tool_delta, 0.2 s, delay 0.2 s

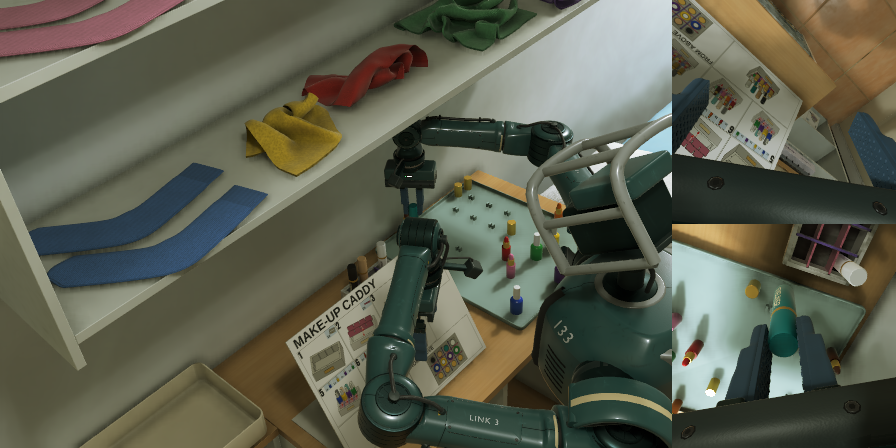R 49 1130 1508, 1 100 0, -97 1 22, 21. L 40 1032 1019, 0 100 0, -23 0 -97, 110. Base. Camera 1362, -7 61 79, 99 12 0

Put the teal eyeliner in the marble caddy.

R521588503498500502480 L500500500500500500500 B500500500
